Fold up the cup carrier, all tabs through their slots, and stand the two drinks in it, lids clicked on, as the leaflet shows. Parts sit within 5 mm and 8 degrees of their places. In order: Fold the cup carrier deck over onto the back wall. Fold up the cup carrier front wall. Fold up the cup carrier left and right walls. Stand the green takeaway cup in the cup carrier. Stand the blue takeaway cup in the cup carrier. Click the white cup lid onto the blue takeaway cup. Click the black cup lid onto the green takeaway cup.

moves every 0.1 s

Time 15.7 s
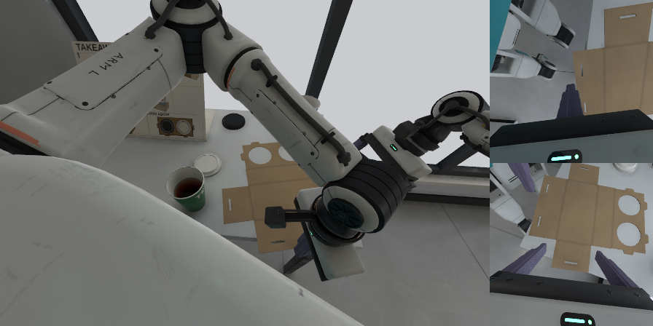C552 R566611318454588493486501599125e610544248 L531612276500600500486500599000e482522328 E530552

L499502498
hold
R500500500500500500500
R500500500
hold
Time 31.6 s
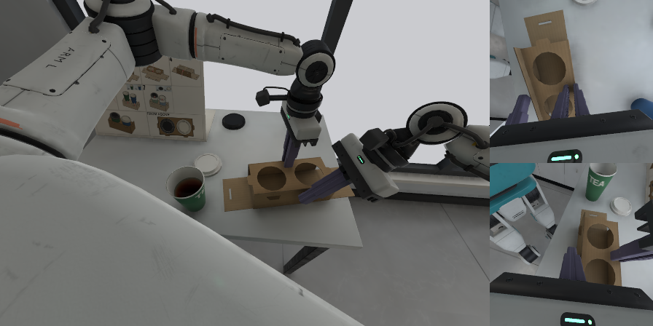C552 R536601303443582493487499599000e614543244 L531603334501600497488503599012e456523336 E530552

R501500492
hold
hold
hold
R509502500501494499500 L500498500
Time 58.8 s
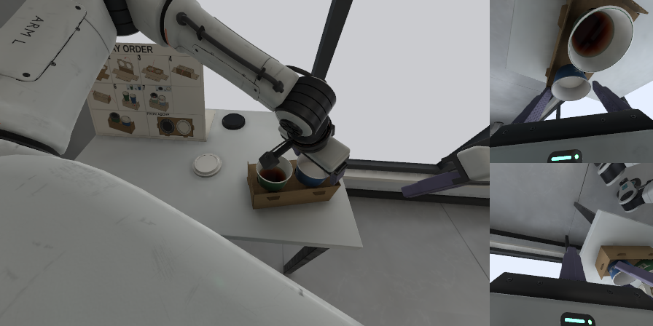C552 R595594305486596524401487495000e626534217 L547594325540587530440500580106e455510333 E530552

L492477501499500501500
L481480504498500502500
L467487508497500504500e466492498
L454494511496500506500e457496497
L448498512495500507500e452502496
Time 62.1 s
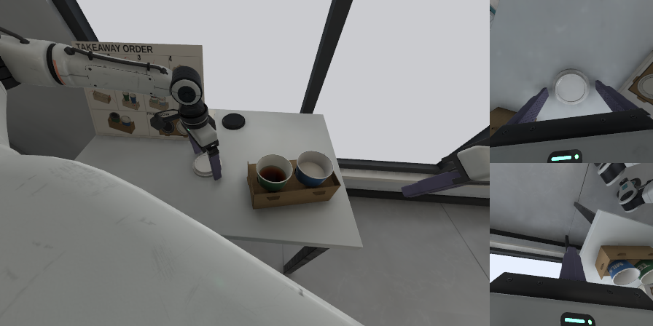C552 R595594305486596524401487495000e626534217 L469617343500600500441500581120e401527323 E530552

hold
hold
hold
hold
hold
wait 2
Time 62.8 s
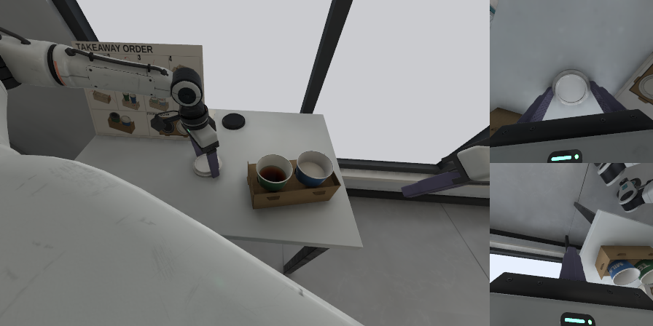C552 R595594305486596524401487495000e626534217 L470618343500600500441500581094e401527323 E530552

L500489500500500500490
L500476500
L501462500
L503451500500501500500
L510447498e505482500
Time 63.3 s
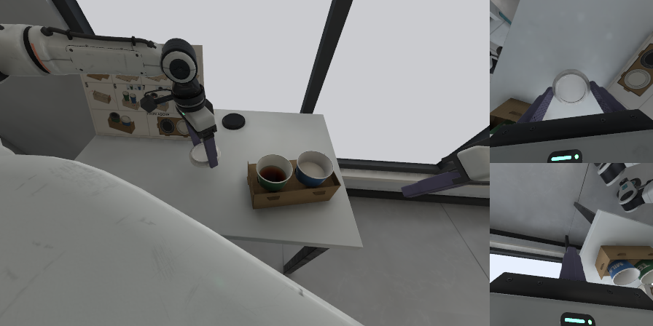C552 R595594305486596524401487495000e626534217 L470602343500600501441499581094e399524321 E530552

L519451496e515477506
L533463494e528475513
L545477493
L553489491
L555497490
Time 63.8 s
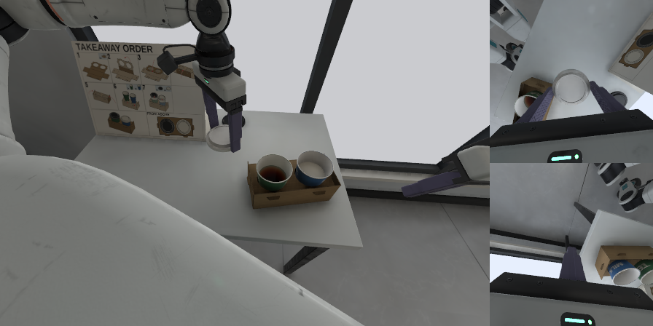C552 R595593305487596524401487495000e626534217 L490584340499600501441499581094e416512328 E530552

L555500491e551489513
L555501491e552490509
L556501490e553492505
L555501491500499499500
L555501491
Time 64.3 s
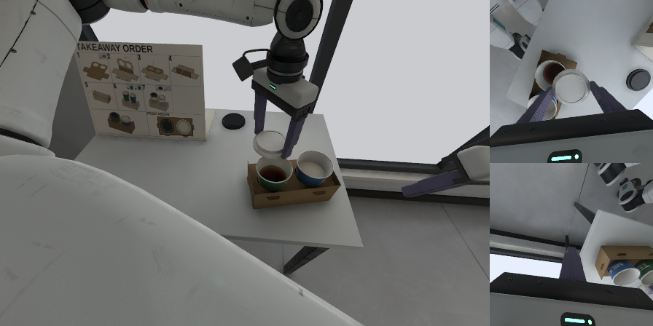C552 R595593305487596524401487495000e626534217 L520584334499600500441499581094e447507333 E530552

L555501491
L555501491e552502491
L553501492e549502487
L542501493
L529500496
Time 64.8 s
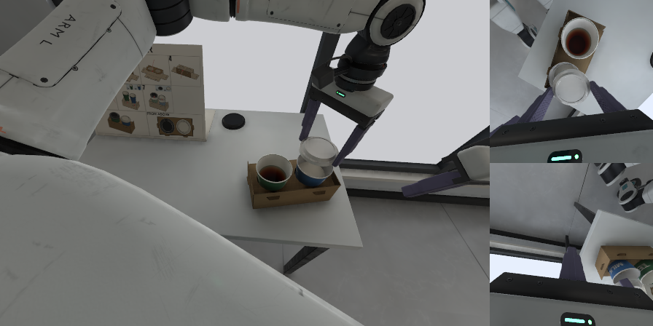C552 R594593305487596524401487495000e626534217 L548585329499600500441499580094e474509328 E530552

L514500499
hold
L500500501
hold
hold
hold
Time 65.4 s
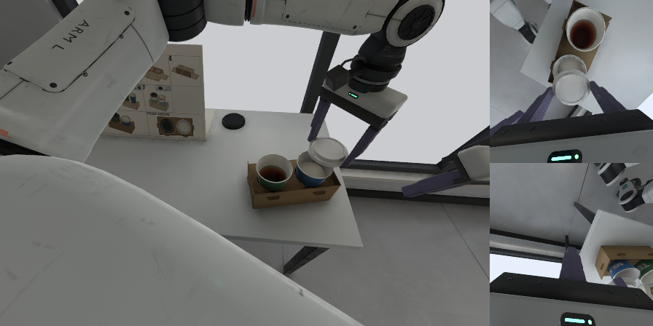C552 R595593305486596524401487495000e626534217 L552585329500600500441500580094e478510326 E530552

hold
hold
L490502493
L481505487
L482508488
L488512492499500500500
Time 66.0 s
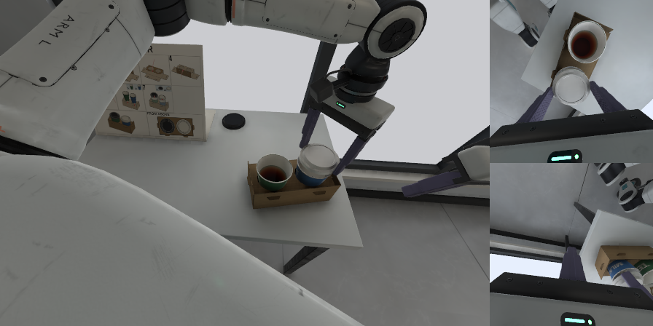C552 R595593305486596524401487495000e626534217 L547587325500600501441499581094e472509329 E530552

L495513496
L498511499
L500509500e501501500
L500508500
L500509500
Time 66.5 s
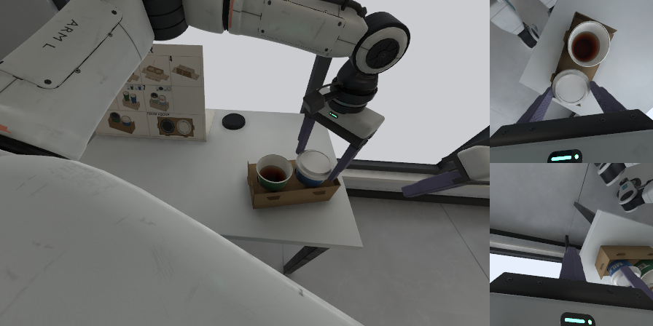C552 R595593305487596524401487495000e626534217 L545591324500600500441500581094e471511330 E530552

L500511500
hold
L500509501
L500504501
L500497501
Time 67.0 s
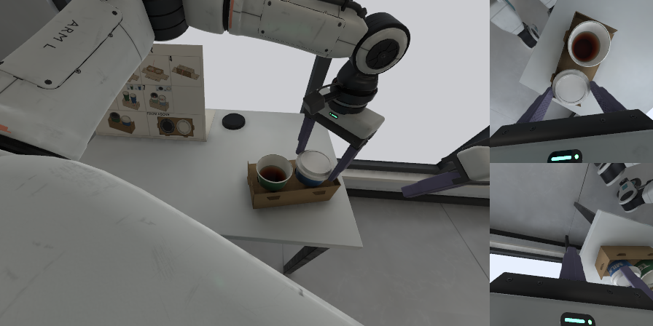C552 R595593305486596524401487495000e626534217 L545591324500600500441500581094e471511330 E530552

L500491501
L500487500
L500491499
L500497500
L500498500
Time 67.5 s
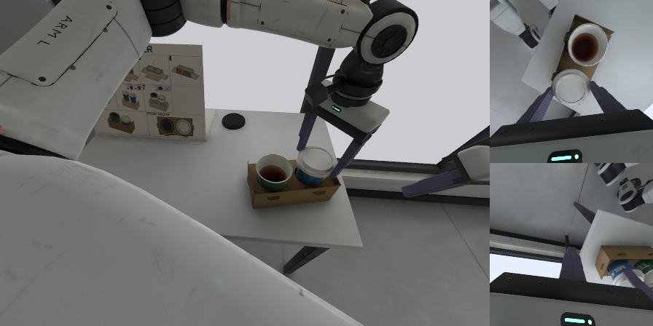C552 R595593305486596524401487495000e626534217 L545588324500600500441500580094e471510329 E530552

hold
hold
hold
L500503500
L500507500
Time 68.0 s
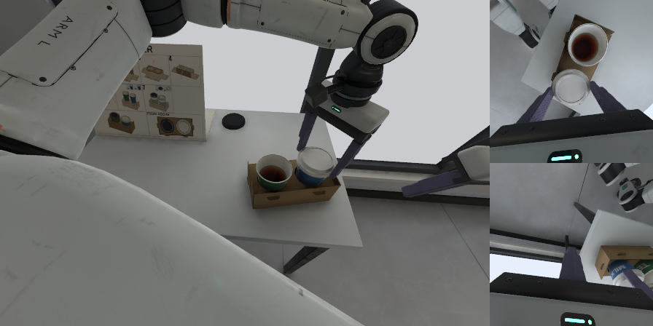C552 R595593305486596524401487495000e626534217 L545589324500600500441500581094e471510329 E530552

L500507500
L500505500
L500504500
L500503500500500500518
hold
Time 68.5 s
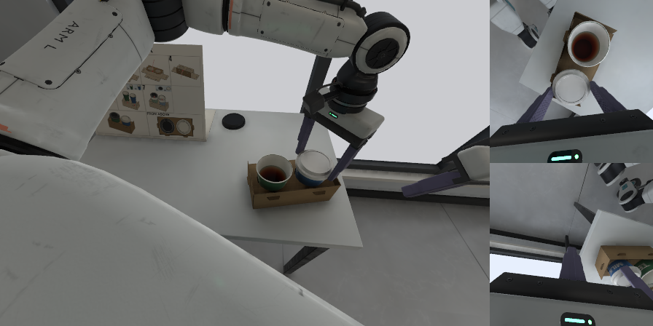C552 R595593305486596524401487495000e626534217 L545591324500600500441500581094e471511330 E530552

hold
hold
hold
hold
hold
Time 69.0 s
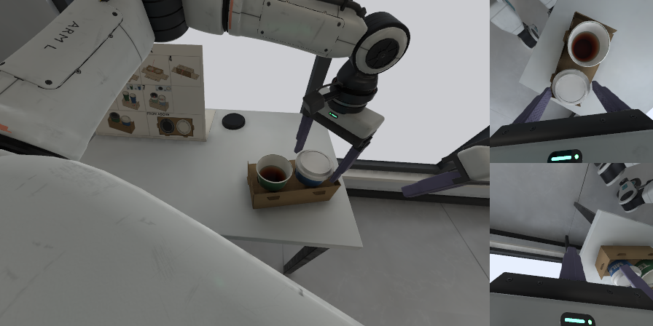C552 R595593305486596524401487495000e626534217 L545591324500600500441500581104e471511330 E530552

hold
hold
hold
L500491500
L500480500500499500500e498488496
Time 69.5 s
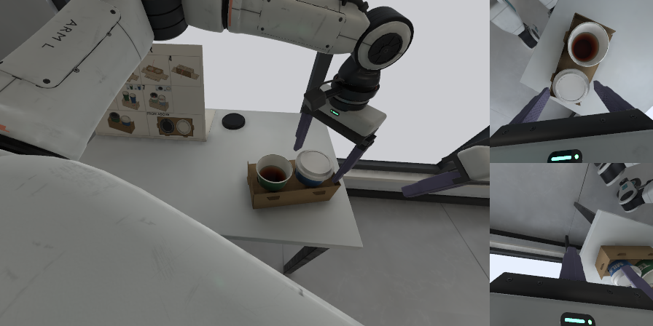C552 R595593305486596524401487495000e626534217 L545589324500600500441500580112e471511329 E530552

L499472501500494500500e497484495
L497471503500489500508e494485496
L492480511500484500500e490489499
L485493520500480500500e485495503
L477504531500475500500e479500506
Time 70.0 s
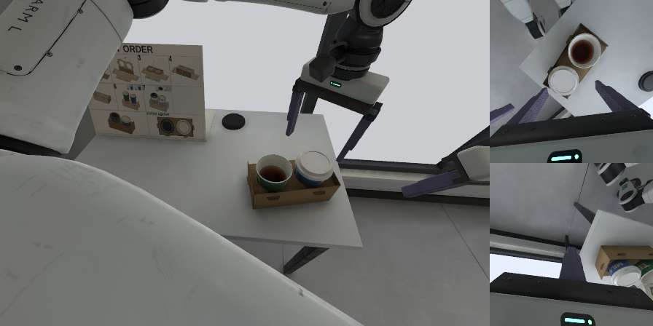C552 R595594305486596524401487495000e626534217 L540579330500600500420500560120e466504329 E530552

L472509538500471500500e475504508
L470511541500470500500e474504507
L469512541500469500500
L469511541500469500500
L469511541500470500500
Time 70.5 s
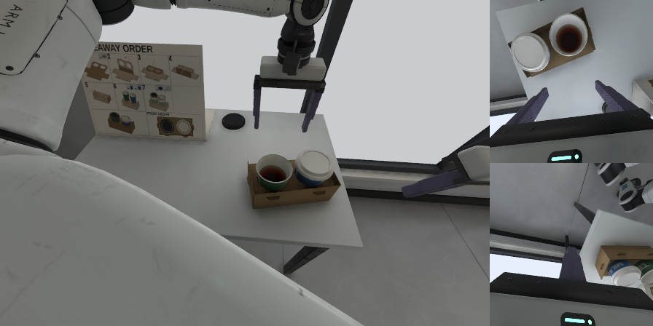C552 R595593305486596524401487495000e626534217 L523585353501600500400501505120e452507332 E530552

L470511541500470500500
L470512541500470501500e486506502
L469512541500469501500e489504501
L469511541500469500500
L470511541501470500500
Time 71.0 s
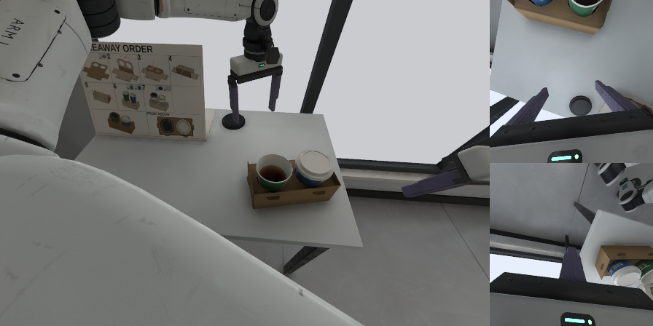C552 R595593305486596524401487495000e626534217 L508591373500600499412500453120e445512334 E530552

L469511541501470500500
L470512541500470500500
L471514539500469500500
L476520532501469501500
L483526524501471501500
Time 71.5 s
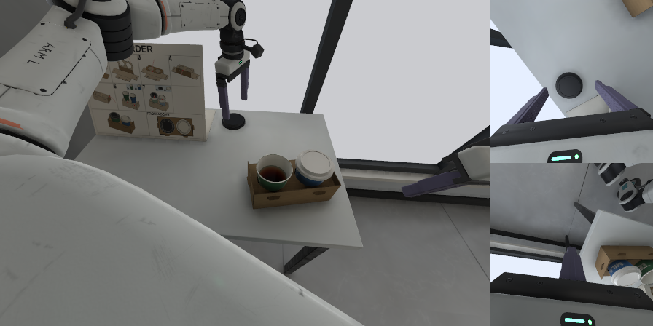C552 R595593305486596524401487495000e626534217 L492599394500600499453499412120e445520336 E530552

L491526514501477500500
L497521506501485500500
L499511502501493500500
hold
hold
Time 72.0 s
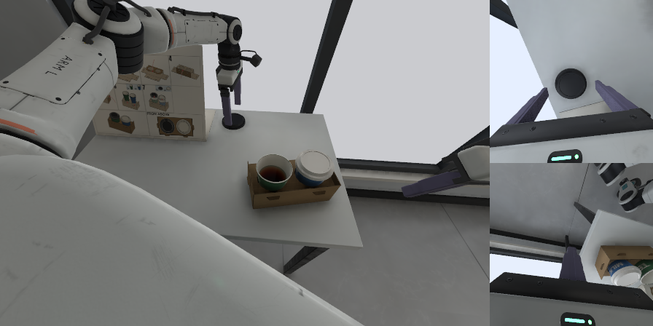C552 R595593305486596524401487495000e626534217 L489608398500600500477500403120e447526337 E530552

hold
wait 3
L499510501
L499519502
L499522501
L500518501
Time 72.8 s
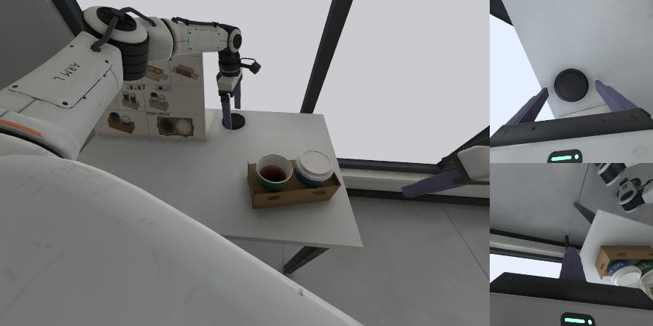C552 R595593305486596524401487495000e626534217 L489614399500600500476500403120e448530338 E530552

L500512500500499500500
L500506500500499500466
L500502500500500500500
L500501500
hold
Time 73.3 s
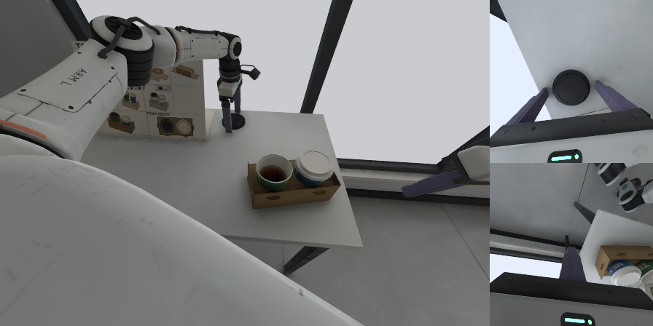C552 R595593305486596524401487495000e626534217 L489618399500600500477500403110e449532338 E530552

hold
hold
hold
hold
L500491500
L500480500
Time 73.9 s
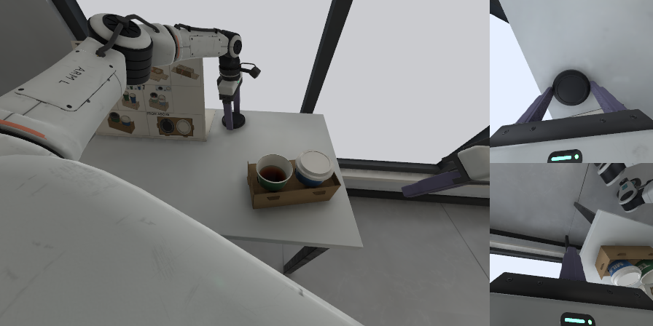C552 R595593305486596524401487495000e626534217 L489615399500600500477500403095e448531338 E530552

L501472497500502500500
L502469492500503500500
L506473478500504500500
L511479464499505500500e479475495
L513483456499506501500e481477494
